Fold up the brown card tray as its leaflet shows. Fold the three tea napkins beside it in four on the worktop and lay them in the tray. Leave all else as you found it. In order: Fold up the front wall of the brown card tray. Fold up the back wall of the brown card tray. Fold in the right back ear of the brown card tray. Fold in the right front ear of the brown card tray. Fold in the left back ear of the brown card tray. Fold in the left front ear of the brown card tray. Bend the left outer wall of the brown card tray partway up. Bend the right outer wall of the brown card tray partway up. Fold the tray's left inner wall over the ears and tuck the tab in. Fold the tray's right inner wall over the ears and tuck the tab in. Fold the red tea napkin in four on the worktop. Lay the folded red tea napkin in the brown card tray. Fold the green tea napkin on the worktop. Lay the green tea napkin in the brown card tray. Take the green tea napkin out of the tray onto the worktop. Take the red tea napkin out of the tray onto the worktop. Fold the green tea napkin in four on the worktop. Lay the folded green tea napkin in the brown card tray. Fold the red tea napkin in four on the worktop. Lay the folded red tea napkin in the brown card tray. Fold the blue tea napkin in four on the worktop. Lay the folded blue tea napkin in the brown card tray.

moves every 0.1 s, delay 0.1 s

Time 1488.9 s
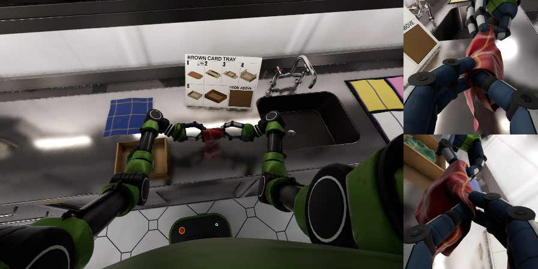C561 R525691361402509520506424564000t500493646i512506648m488507647e559651281 L499692361592528527520525405000t500508646i512496648m488496647e443644280

R500512501 L498511502500499499500
R500512501 L498512501
R500512500 L498512500
R500512499 L499512499501500500500
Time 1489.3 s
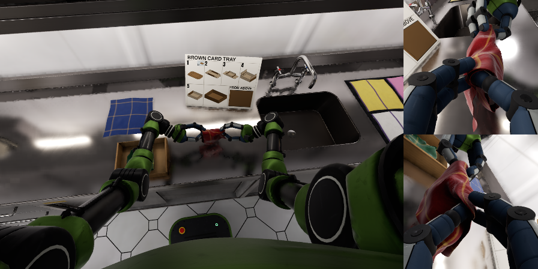C561 R525695362402509520506424564000t500493646i512506648m488507647e559650283 L499696362592527527521525405000t500508646i512496648m488496647e443643283

R500512498 L499512498502501501500
R500513498 L500513497503501502500
R500513496501500499500 L500514495504502503500
R500513493502500499500 L501514493506503503500
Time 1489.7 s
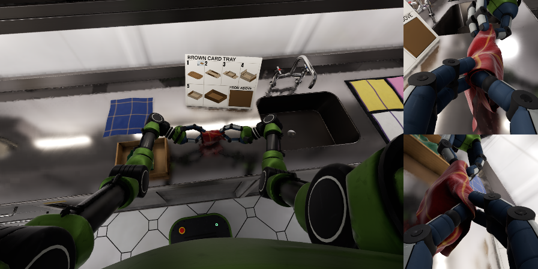C561 R525699362402509520506424564000t500493646i512506648m488507647e560649284 L498700362592527527520526406000t500508646i512496648m488496647e443641285

R501513489502500498500 L501513490507503504500
R501514486502500498500 L501513487508504505500
R501514485502500498500 L501513484509504505500
R501513484503500497500 L501513484511505506500
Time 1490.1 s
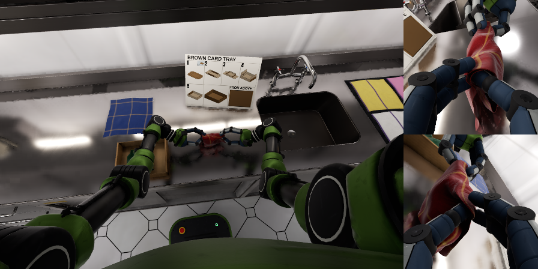C561 R526704360403510520505422563000t500493646i512506648m488507647e560650283 L499704359592529526516533407000t500508646i512496648m488496647e443642284

R501512485504499496500 L502513484514506507500
R502512485505499494500 L502513484516507508500
R502512485506499493500 L502512484518507509500
R502512485506499493500 L502512484518507509500
